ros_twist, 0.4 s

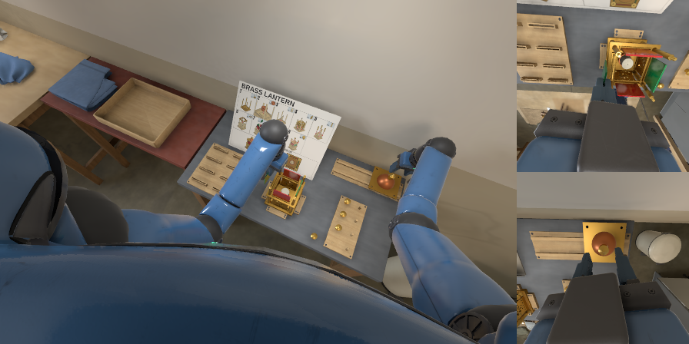R 627 -406 129, 20 0 -98, 0 -100 1, 44. L 463 72 195, 1 0 -100, -32 -95 -1, 2. Base. Camera 91 16 932, 43 12 -89, 26 -97 0

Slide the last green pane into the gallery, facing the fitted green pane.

right_twist: {linear: {x: 0.000, y: 0.000, z: 0.000}, angular: {x: 0.00, y: 0.00, z: 0.00}}
right_gripper: {position: 0.044}
left_twist: {linear: {x: -0.006, y: -0.056, z: -0.054}, angular: {x: 0.00, y: 0.01, z: 0.29}}
left_gripper: {position: 0.003}
cmd_vel: {linear: {x: 0.000, y: 0.000}, angular: {z: 0.000}}
